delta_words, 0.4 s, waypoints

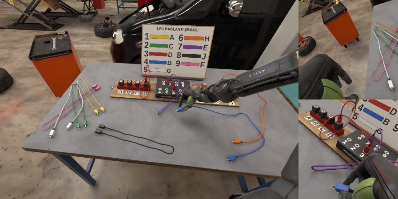R 155 489 429, -33 94 -9, -27 -1 96, 2, tips 16 34 124, 16 57 126, 6 45 62, -10 43 56, -22 42 51. L -514 343 257, 15 99 7, 45 0 -89, 12, tips 15 -28 124, 15 -65 125, 6 -44 74, -10 -40 66, -21 -39 60. Base. Head -16 45. Camera 1378, 0 71 70, 100 0 0

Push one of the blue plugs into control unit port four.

R left 1 up 64 close 2t501515495i503485494m500500500r500499500l501499500 L right 0 open 1i500500500m500500500r500500499l500500500
